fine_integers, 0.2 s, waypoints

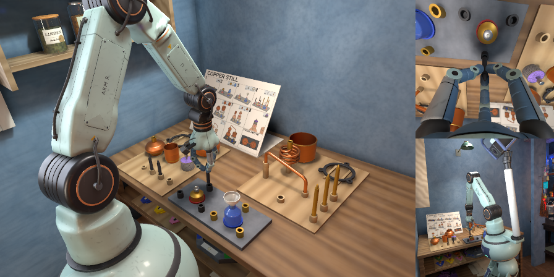R 40 -409 893, 0 -1 -100, 91 -42 1, 7, tips 0 -10 146, 9 5 146, -11 6 146. Base. Camera -579 149 1472, 64 -59 -49, -71 -70 -8
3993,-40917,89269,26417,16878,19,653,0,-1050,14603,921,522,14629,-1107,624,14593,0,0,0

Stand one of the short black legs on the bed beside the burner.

4034,-40945,89069,26417,16876,14,0,0,-40,14089,-347,-167,13841,105,-55,13908,4,11,-1
